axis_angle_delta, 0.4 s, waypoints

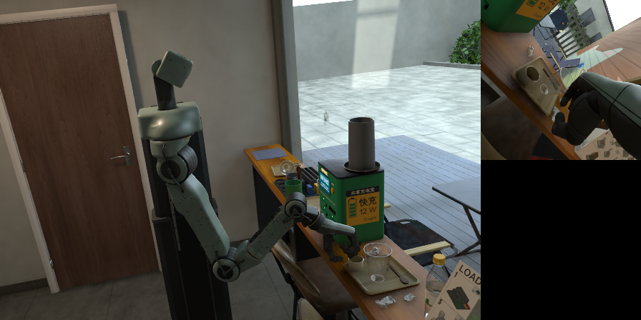R 285 504 119, 36 11 -93, -7 99 9, 7, tips 22 38 129, 24 74 131, 8 53 89, -13 48 79. Base. Camera 1360 6 881, -94 15 -31, 19 98 -11

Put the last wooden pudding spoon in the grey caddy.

position: 0.0 0.0 0.0; rotation: 0.20 -0.98 -0.04 0.7; gripper: 0.6; thumb: 0.0 0.0 0.0; index: 0.0 0.0 0.0; middle: 0.0 0.0 0.0; ring: 0.0 0.0 0.0
base: 1.9 0.0 0.0
